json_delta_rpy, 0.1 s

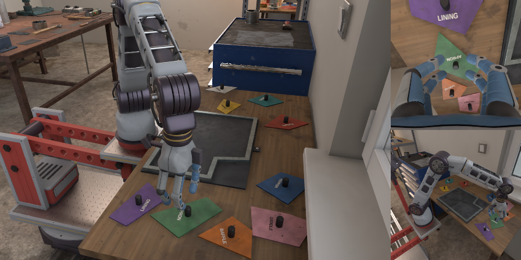R 660 -477 862, 0 0 -100, 16 99 0, 40, tips 18 -28 147, 18 28 147, -18 28 147, -18 -28 147. Base. Camera 838 -994 1352, -23 83 -50, 97 26 0

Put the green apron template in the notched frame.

{"arm": {"position": {"x": -0.1, "y": -0.1, "z": -5.5}, "grip": 0.31, "thumb": {"thumb_x": 0.0, "thumb_y": 2.0, "thumb_z": 0.0}, "index": {"index_x": 0.0, "index_y": -2.2, "index_z": 0.0}, "middle": {"middle_x": 0.0, "middle_y": -2.2, "middle_z": 0.0}, "ring": {"ring_x": 0.0, "ring_y": 2.2, "ring_z": 0.0}}}
